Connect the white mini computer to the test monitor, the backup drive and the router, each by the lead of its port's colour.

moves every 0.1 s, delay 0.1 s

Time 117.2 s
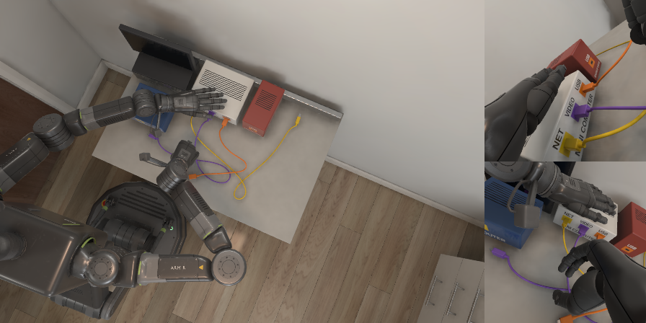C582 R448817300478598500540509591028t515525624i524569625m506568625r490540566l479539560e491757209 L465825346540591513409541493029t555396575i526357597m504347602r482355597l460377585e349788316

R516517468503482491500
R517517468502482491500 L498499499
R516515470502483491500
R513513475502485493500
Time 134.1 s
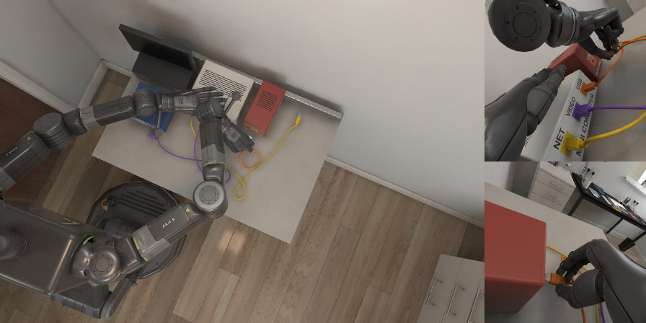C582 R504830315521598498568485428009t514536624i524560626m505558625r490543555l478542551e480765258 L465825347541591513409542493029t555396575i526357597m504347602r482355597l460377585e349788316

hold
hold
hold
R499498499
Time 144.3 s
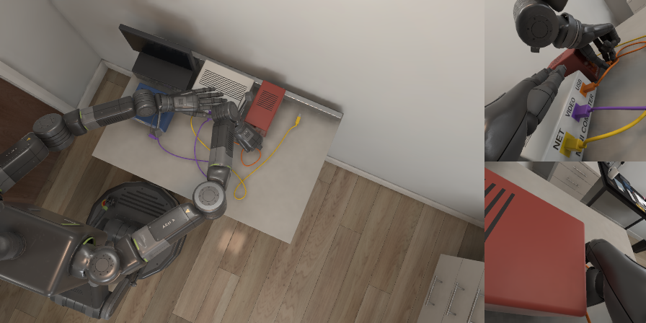C582 R511838321502600503577500436015t514530625i524561627m507560626r490540566l479539560e478768261 L465825347541590513409542493029t555396575i526357597m504347602r482355597l460377585e349788316

Rt502516495i498490497m499495497r500501499l500500499
Rt503529489i497483494m499489494r500500497l501500497
Rt505537483i496480492m499484491
Rr500500497l501500497
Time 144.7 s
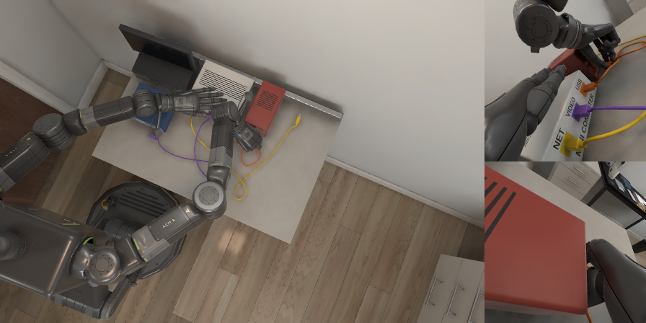C582 R511838321502600503577501436012t514532624i524559626m506558625r490540565l479539559e478768261 L464825347541591513409542493029t555396575i526357597m504347602r482355597l460377585e349788316

Rr500500497
Rr500500497l500500498
Rr500500497l500500498
hold
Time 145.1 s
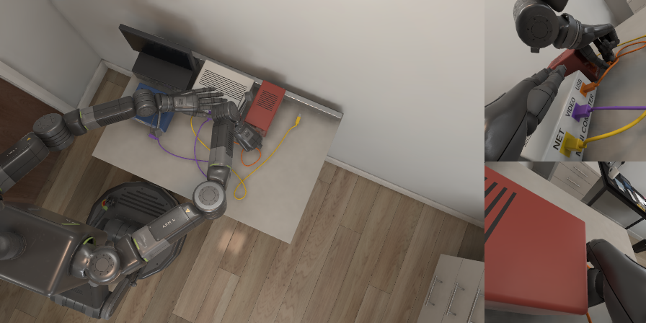C582 R511838321502600503577500436011t514532624i523558626m509558625r490540561l479539555e478768261 L465825347541591513409542493029t555396575i526357597m504347602r482355597l460377585e349788316

Rr500501497l500501498
hold
hold
Rr500501499l500501498
hold
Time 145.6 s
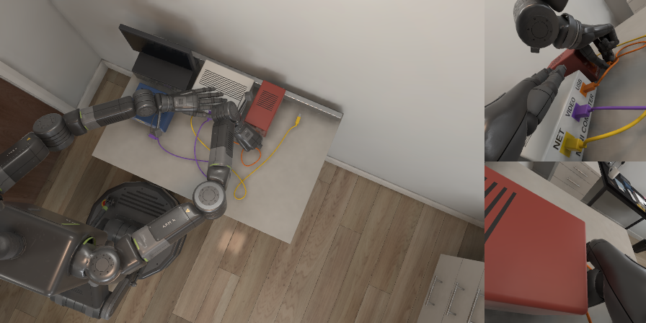C582 R511838321502600503577500436011t514532624i523558626m509558625r490541557l478541552e478768261 L465825347541591513409542493029t555396575i526357597m504347602r482355597l460377585e349788316

hold
Rm496484491r499501499l500501500
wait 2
R496492496
R495484493500498500500
R494479489500495500500
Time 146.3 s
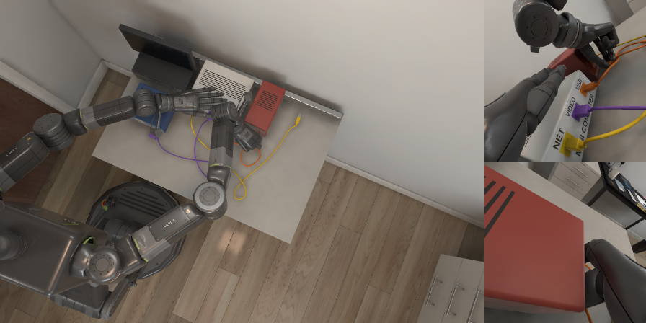C582 R510836320502600503577501437011t514532624i523558626m509558625r490542556l478542551e479767259 L465825347541591513409542493029t555396575i526357597m504347602r482355597l460377585e349788316

R492482487499491501500
R491487485499488501500
R491490487499487501500
R492492488499488501500
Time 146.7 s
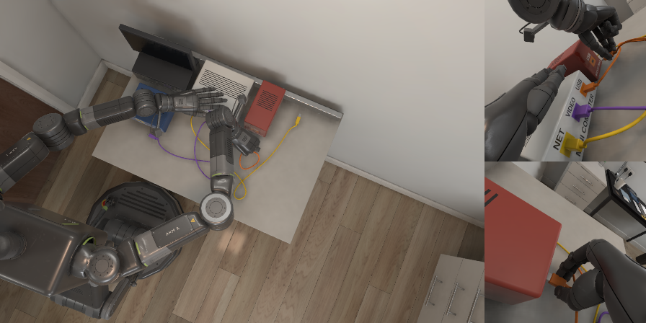C582 R507831315501600503586501449011t514532624i523558626m509558625r490542556l478542551e484763250 L465825347541591513409542493029t555396575i526357597m504347602r482355597l460377585e349788316

R493493490499490501500
R495495493499494501500
Rt507535484m497483491r500501499
hold
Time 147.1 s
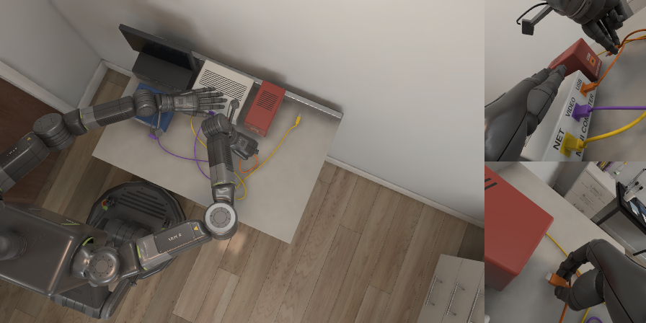C582 R506829312499600501590501457011t515532624i523558625m510558625r490542556l478542551e486762246 L465825347541591513409542493029t555396575i526357597m504347602r482355597l460377585e349788316

hold
hold
hold
hold
Rt505536483i497483493m495483490
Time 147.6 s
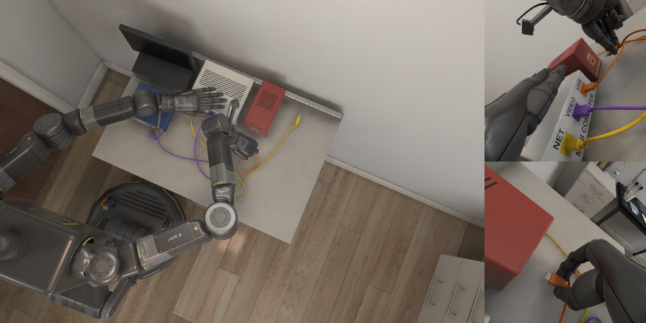C582 R506829312499600501590501457011t516532624i523558625m510558624r490543556l478542551e486762246 L465825347541591513409542493029t555396575i526357597m504347602r482355597l460377585e349788316

hold
Rm497483491
Ri498481492m499486493
hold
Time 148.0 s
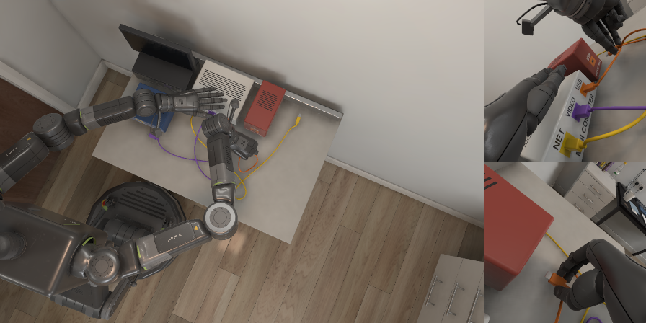C582 R506829312499600501590501457011t516532624i523558626m507558624r490543556l478542551e486762246 L465825347541591513409542493029t555396575i526357597m504347602r482355597l460377585e349788316

Rm498484492
Rt505534484i495480492m500486493
hold
Rt504527489i494484494m499489495l500500499
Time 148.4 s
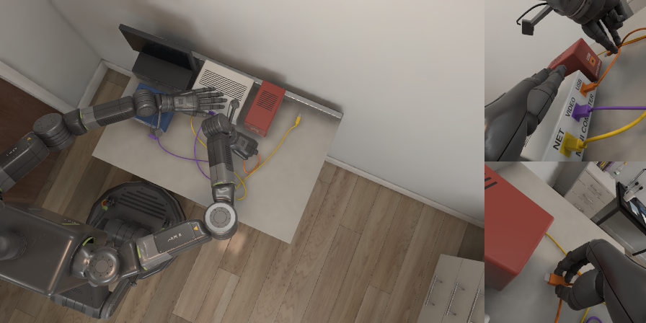C582 R506829312499600501590501457008t513535624i528557626m506557625r490543556l478542551e486762246 L465825347541591513409542493029t555396575i526357597m504347602r482355597l460377585e349788316

Rt504525490
hold
R500499502500502499500l501500500
R502499507500506498500
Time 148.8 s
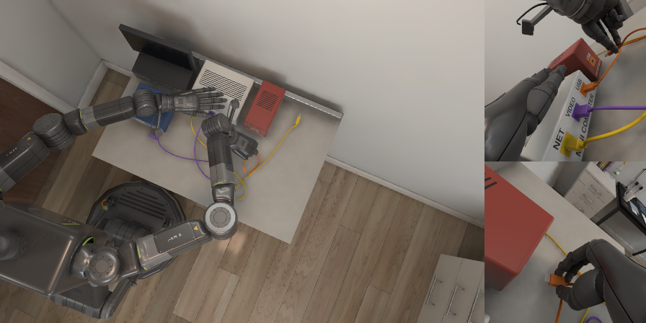C582 R506830313499600501590501456008t513534624i526558626m506557625r490543555l478542550e486762247 L465825347541591513409542493029t555396575i526357597m504347602r482355597l460377585e349788316

R504499512500509496500
R505499514501511495500
R505499514501511495500
R505499513501511495500
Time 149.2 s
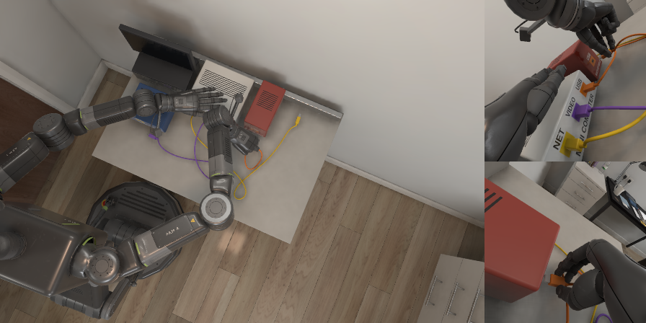C582 R508830318505600502583497444008t513534624i526558626m506557625r490543555l478542550e482763255 L465825347541591513409542493029t555396575i526357597m504347602r482355597l460377585e349788316

R503499510500508496500
R501499505500504498500
hold
hold
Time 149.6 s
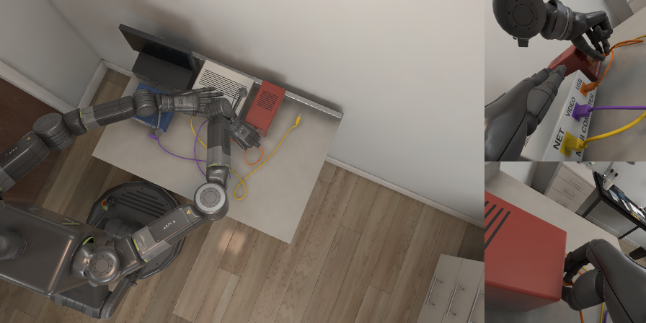C582 R510830321508600501579494438008t513534624i526558626m506557625r490543555l478542550e479764259 L465825347541591513409542493029t555396575i526357597m504347602r482355597l460377585e349788316

R499498500
R500497502
R500497503
R500498502
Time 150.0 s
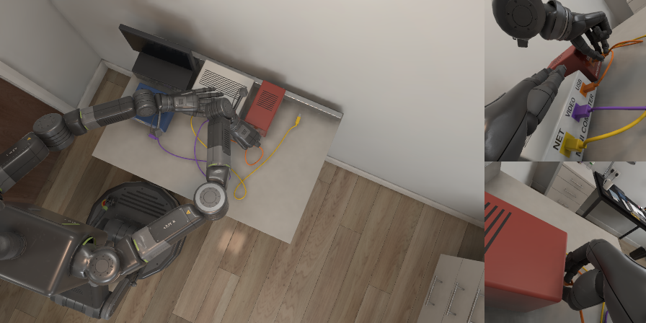C582 R510830321508600501579494438008t513534624i526558626m506557625r490543555l478542550e479764260 L465825347541591513409542493029t555396575i526357597m504347602r482355597l460377585e349788316

R500499501500500498500
R500499501499500497500
R500499502500500500500t506529488i495483493m499487493
R501499502502500503500t507532486i495481492m499485492
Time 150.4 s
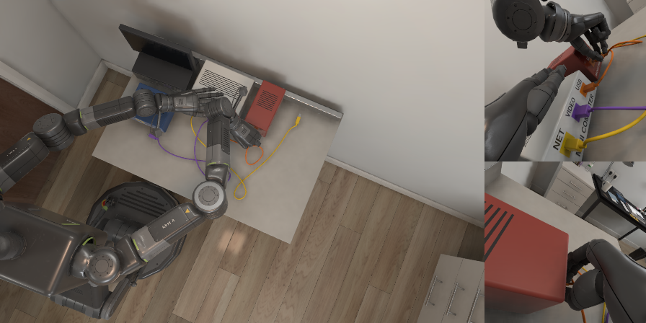C582 R510830322510600500578493438008t512535624i526557626m506557625r490543555l478542550e478764261 L465825347541591513409542493029t555396575i526357597m504347602r482355597l460377585e349788316

R500499501501500500500t507535484i494480491m499484491
R499499502499500495500t508534484
R498498502498500496500
R499498501500500500500t509528489i499482493m503488494
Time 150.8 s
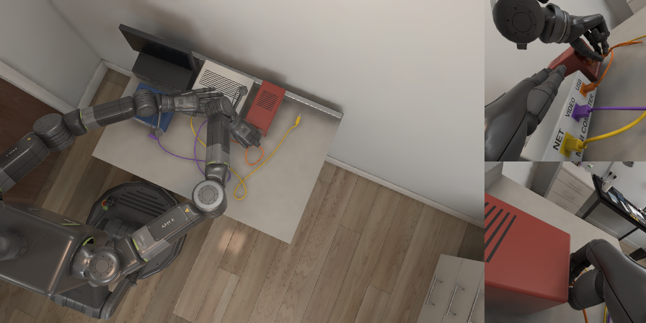C582 R510830323512599500578491438008t509535623i520558626m502557625r490543555l478542550e477765262 L465825347541591513409542493029t555396575i526357597m504347602r482355597l460377585e349788316

R500498499501500502500
Rt509531486i499480492m502486493
R499498501t509534484i496478491m500483492
hold
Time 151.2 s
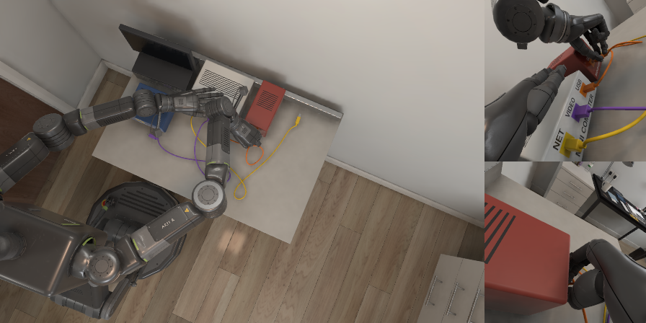C582 R511830322510599501578492438007t510536624i526557626m504558625r490543555l478542550e478765262 L465825346541591513409542493029t555396575i526357597m504347602r482355597l460377585e349788316

Rm501483491
Rt509535484i491481492
hold
hold
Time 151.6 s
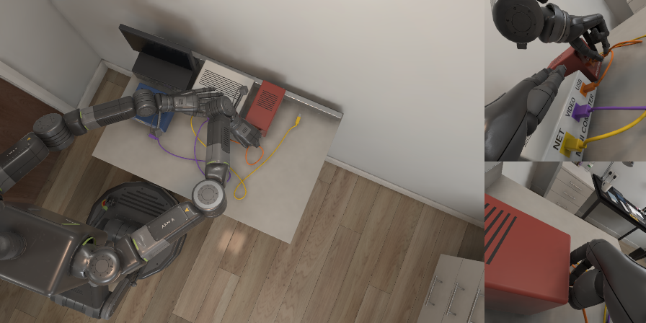C582 R511830322510599501578492438006t508535624i530554626m500557625r490543555l478542550e477764262 L465825347541591513409542493029t555396575i526357597m504347602r482355597l460377585e349788316

hold
hold
hold
hold
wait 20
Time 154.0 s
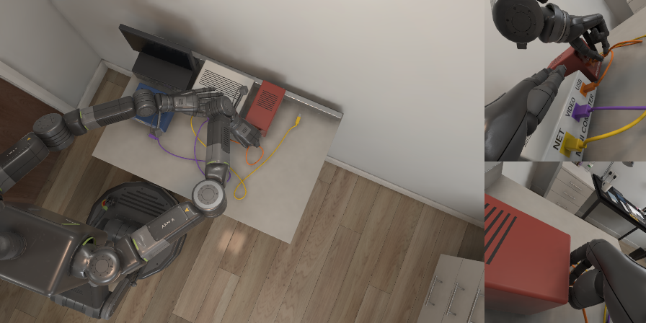C582 R511830322510599501578492438006t508535624i530554626m500557625r490543555l478542550e478764262 L465825347541591513409542493029t555396575i526357597m504347602r482355597l460377585e349788316

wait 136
R498499500501500501500
hold
R498499500500499500500
R498499500499499498500
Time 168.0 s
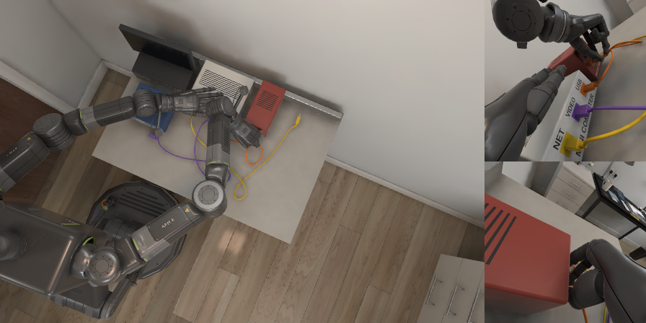C582 R511830322509600501578493438006t508535624i529554626m500557625r490543555l478542550e478764261 L465825347541591513409542493029t555396575i526357597m504347602r482355597l460377585e349788316

R499500500500500500500
R500500500501500502500
R500499500
R499499500500500500500
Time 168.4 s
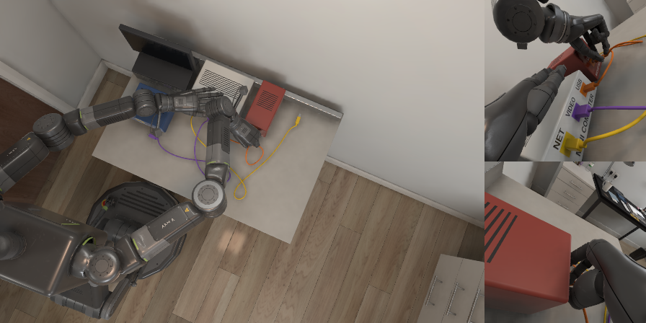C582 R511830322509600501579494439006t507535624i529554626m500557625r490543555l478542550e478764261 L464825347541590513409542493029t555396575i526357597m504347602r482355597l460377585e349788316

R499499500499500499500
hold
hold
R499499500
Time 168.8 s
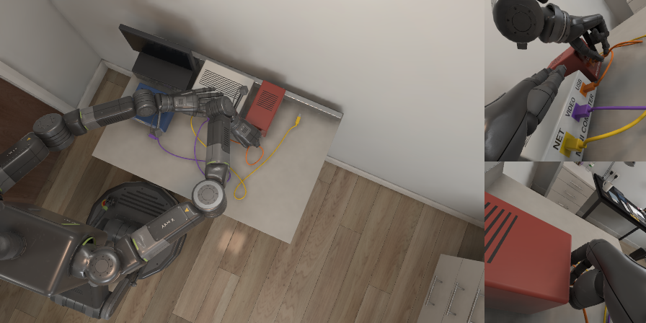C582 R511830322510600501579493439006t507535624i529554626m500558626r490543555l478542550e477765262 L465825347541591513409542493029t555396575i526357597m504347602r482355597l460377585e349788316

hold
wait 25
R500499500501500500500
R500499499501500501500
R500499499501500500500
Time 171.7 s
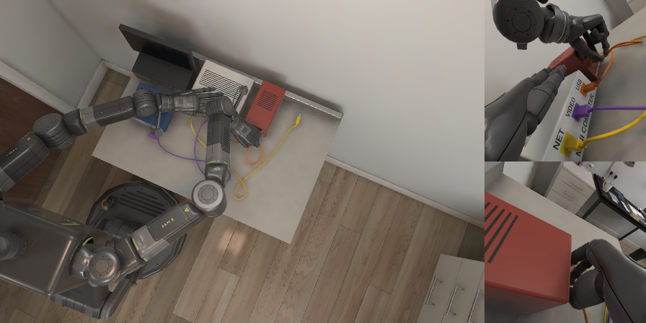C582 R511830322509600501579493439006t507535624i529553626m500558626r490543555l478542550e478764261 L465825347541591513409542493029t555396575i526357597m504347602r482355597l460377585e349788316

R500499499500500498500
R501499499501500499500
R501499499
hold
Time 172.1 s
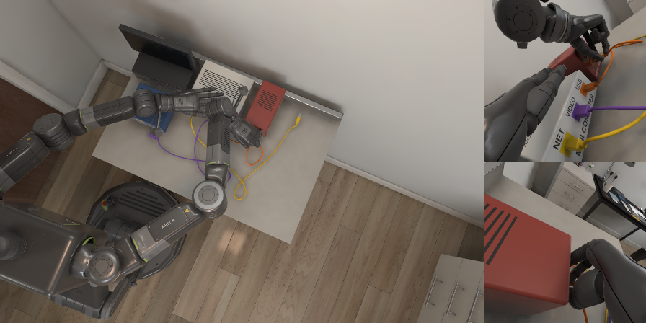C582 R511830322510599502579493439006t507535624i529553626m500558626r490543555l478542550e478764261 L464825347541591513409542493029t555396575i526357597m504347602r482355597l460377585e349788316

R500499500501500499500
hold
hold
hold
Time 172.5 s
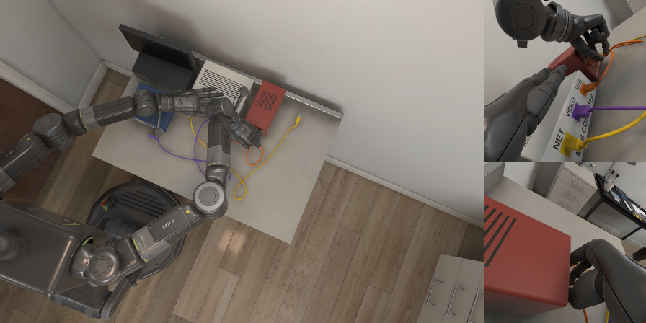C582 R511830322511599503579494439006t506535623i529553626m500558626r490543555l478542550e478764260 L465825347541591513409542493029t555396575i526357597m504347602r482355597l460377585e349788316

hold
hold
hold
hold
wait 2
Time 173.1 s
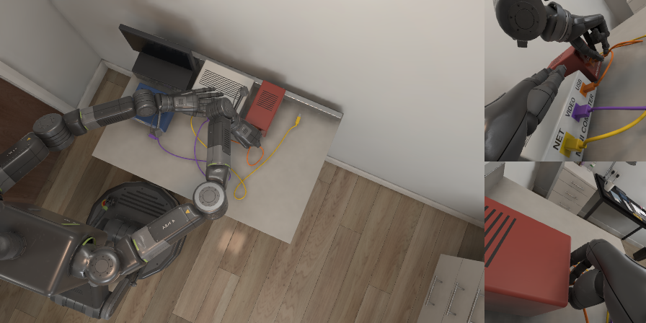C582 R512830322511599503579494439006t506535623i529553626m500558626r490543555l478542550e478764260 L465825347541591513409542493029t555396575i526357597m504347602r482355597l460377585e349788316

hold
hold
hold
hold
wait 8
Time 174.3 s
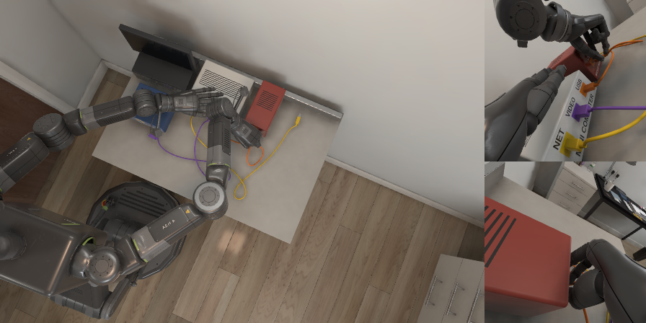C582 R512830322511599503579494439005t506535623i529553626m500558626r490543555l478542550e478764260 L465825347541591513409542493029t555396575i526357597m504347602r482355597l460377585e349788316

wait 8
R498502496
R496506493499501500500t512531487i491487494m505484492
R496512493498502501500t511527490i492488495m505486493
R497514496498503501500t510522493i494489495m504488494
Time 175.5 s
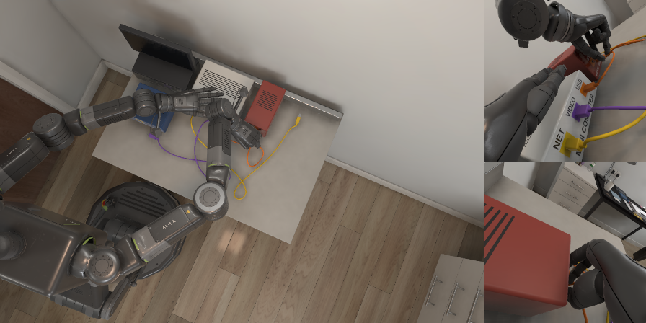C582 R511832321511599503578493438006t507536623i526556626m503559626r490543555l478542550e479766260 L465825347541591513409542493029t555396575i526357597m504347602r482355597l460377585e349788316

R499514498498503501500t509516496i497489496m501490496
R499512498498503500500t504504499m500495498
R499507499499502500500t504506498m500494497
hold
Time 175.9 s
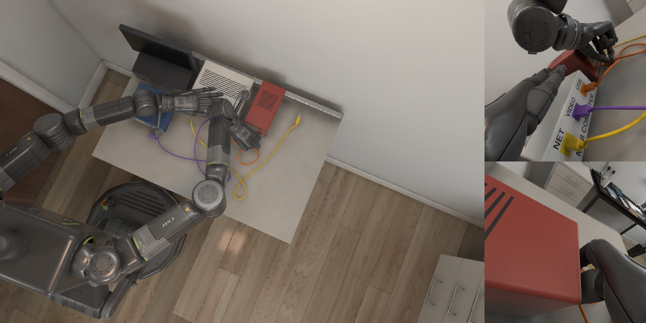C582 R511836321510600500576492435000t512546621i523548624m506554625r490543555l478542550e477768262 L464825347541590513409542493029t555396575i526357597m504347602r482355597l460377585e349788316

Rt504507497i499496499m500493497
hold
Rt504507498
R499499500500500500500
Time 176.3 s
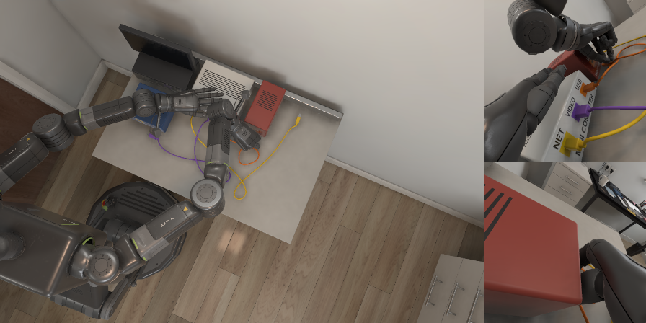C582 R511836320510600500575492435000t513546621i523547624m506554625r490543555l478542550e476768262 L464825346541590513409542493029t555396575i526357597m504347602r482355597l460377585e349788316

hold
hold
R499500499
Ri499496498
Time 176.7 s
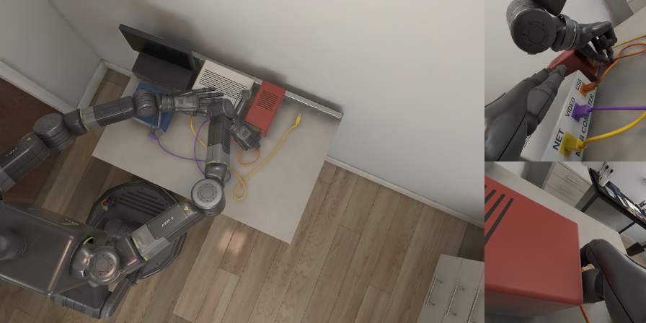C582 R511836321510600500575492435000t513546622i523548624m506554625r490543555l478542550e477768262 L465825347541591513409542493029t555396575i526357597m504347602r482355597l460377585e349788316

hold
R499498499
Rm499493497
Rt503507497
Ri499497499m499494497
Rt503506497i499498499m500495497r500500501l500500501
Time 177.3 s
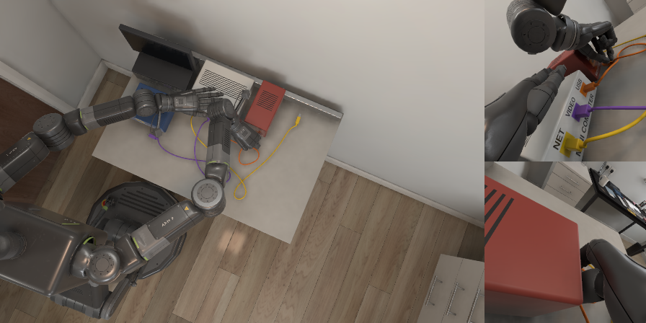C582 R511836321510600500575492435000t513546622i524547624m506554625r490543555l478542550e477768262 L465825347541591513409542493029t555396575i526357597m504347602r482355597l460377585e349788316

Rt502496500i501505501m500502499r500499502l501498502
Rt502484502i502516502m500512501r500498506l501499504
Rt502478502i501521501m500516501r500498509l501498507
Ri500519501l500499506
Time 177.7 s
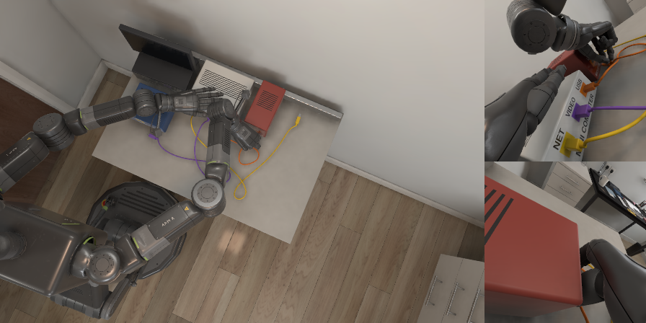C582 R511836321510600500575492435009t515536623i525558625m506561625r490541560l479541554e477768262 L465825347541591513409542493029t555396575i526357597m504347602r482355597l460377585e349788316

Rt500492501i499510500r500499504
Ri499502500m500501500r500500502l500500502
hold
Ri500498500
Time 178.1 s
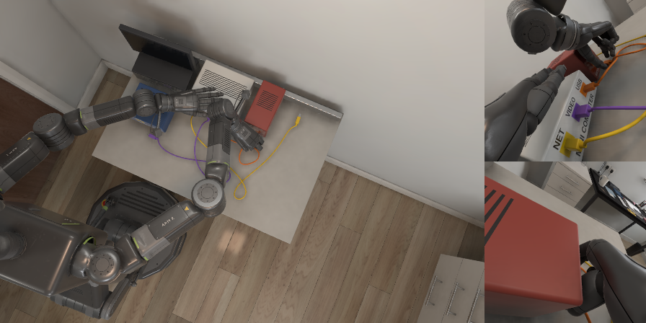C582 R511836321510600500575492435032t515524624i524571626m506570626r490540566l478539559e477768262 L465825347541591513409542493029t555396575i526357597m504347602r482355597l460377585e349788316

Ri500499500
hold
hold
R498499499
R498501499
R498502498
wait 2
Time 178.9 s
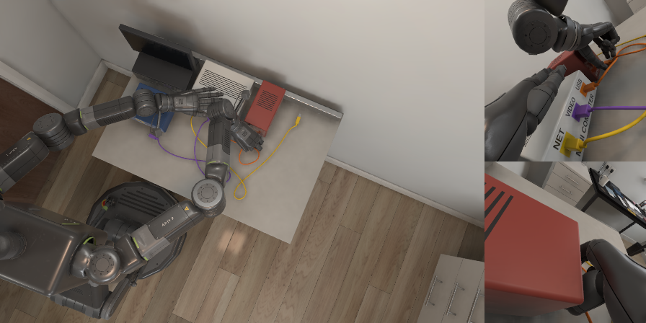C582 R511837320510600500575492435031t515524624i524570626m506570626r490540566l478539559e477768262 L465825347541591513409542493029t555396575i526357597m504347602r482355597l460377585e349788316

hold
R502499500503500501500
R504499500505501502500
R505500500507502502500
R504501500506501502500
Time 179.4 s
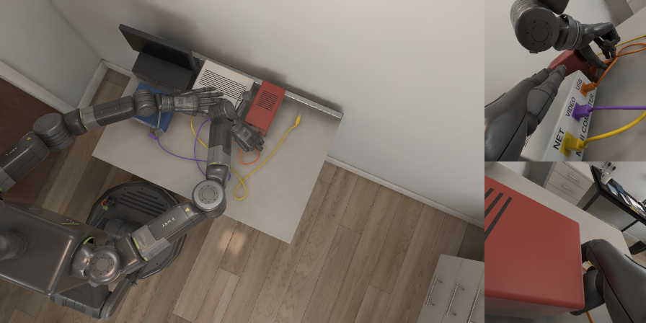C582 R512837321508600504575496434031t515524624i524570626m506570626r490540566l478539559e478768260 L465825347541591513409542493029t555396575i526357597m504347602r482355597l460377585e349788316

hold
R500501499
hold
hold
hold
